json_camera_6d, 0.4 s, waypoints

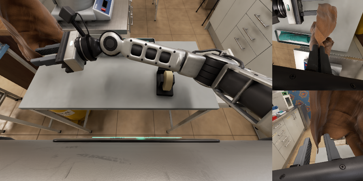R -270 -95 318, -99 15 4, -12 -88 47, 29. L -290 -233 203, 16 34 93, -98 -8 19, 2. Base. Head 0 62. Camera 1249, 0 -47 -88
{"right": {"position": [-0.270, -0.095, 0.318], "rotation": [-0.104, -0.456, -0.884, -0.120, -0.876, 0.466], "gripper": 0.029}, "left": {"position": [-0.290, -0.233, 0.203], "rotation": [-0.138, 0.938, -0.317, -0.978, -0.078, 0.194], "gripper": 0.002}, "base": [0.000, 0.000, 0.000], "head": [0.002, 1.083]}

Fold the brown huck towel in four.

{"right": {"position": [-0.270, -0.095, 0.318], "rotation": [-0.105, -0.456, -0.884, -0.117, -0.877, 0.466], "gripper": 0.016}, "left": {"position": [-0.290, -0.233, 0.202], "rotation": [-0.139, 0.938, -0.316, -0.978, -0.079, 0.194], "gripper": 0.001}, "base": [0.000, 0.000, 0.000], "head": [0.005, 1.081]}
